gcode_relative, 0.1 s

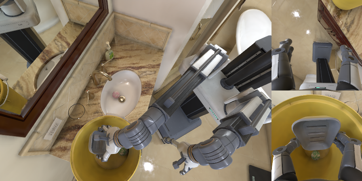R 826 -19 1142, 55 -20 -81, -42 -90 -7, 76, tips 0 -47 145, 12 44 146, -12 47 147. L 548 174 1109, 13 0 -99, 0 -100 0, 126, tips 0 75 145, 12 -74 147, -12 -74 147. Camera 746 45 1736, -26 -34 -90, -89 45 9

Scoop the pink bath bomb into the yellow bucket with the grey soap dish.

T1 G91 G1 X-9.2 Y-3.7 Z18.0 A-0.1 B1.9 C3.6 S60.8
